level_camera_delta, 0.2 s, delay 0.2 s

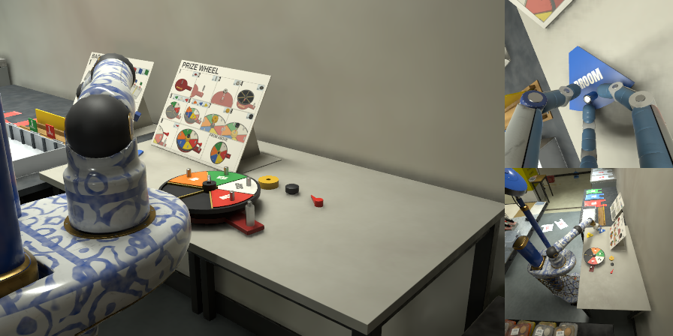R -418 548 1654, 13 84 53, -21 55 -81, 26, tips 0 -21 147, 18 11 147, -18 10 147. Base. Camera 576, -1 35 94, 100 2 0

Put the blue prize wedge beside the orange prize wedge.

R500502500500500500494t500504500i497498500m504498500 B500500500
